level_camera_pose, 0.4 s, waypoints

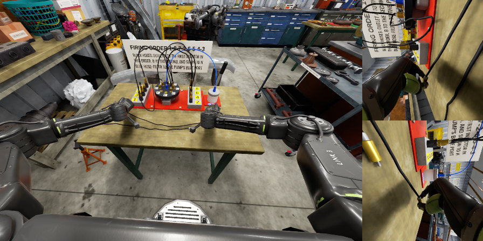R 208 523 472, 66 72 22, -24 -8 97, 2, tips 13 35 124, 17 58 126, 6 46 62, -10 42 56, -22 42 51. L -344 516 519, -64 69 33, -41 5 -91, 2, tips 15 -35 124, 17 -58 126, 6 -45 62, -10 -42 56, -22 -42 51. Base. Head 3 49. Camera 571, 0 76 65, 100 0 0
R552631368566572522476492597002t500500500i500500500m500500500r500500500l500500500 L414629380436569533459505409002t500500500i500500500m500500500r500500500l500500500 B500500500 E500500

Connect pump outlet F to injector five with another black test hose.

R553625368556582508500490600000t503514496i501485495r500500501l501500500 L414622380440579515482504402000t502486496i502515495r500498499 E499500
